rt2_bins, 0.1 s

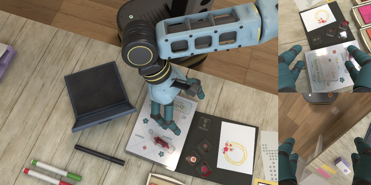R 408 54 253, 0 0 -100, 0 100 0, 112, tips 19 -66 131, 19 66 131, -19 66 131, -19 -66 131. L 310 545 98, -27 50 -82, 88 47 0, 88, tips 19 52 131, 19 -52 131, -19 -52 131, -19 52 131. Camera 486 663 738, -15 -30 -94, -90 44 1

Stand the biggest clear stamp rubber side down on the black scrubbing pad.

0 128 128 128 128 128 128 0 128 128 128 128 128 128 128 128 128 128 128 128 128 130 117 128 129 126 66 128 131 126 128 123 127 128 123 127 128 133 127
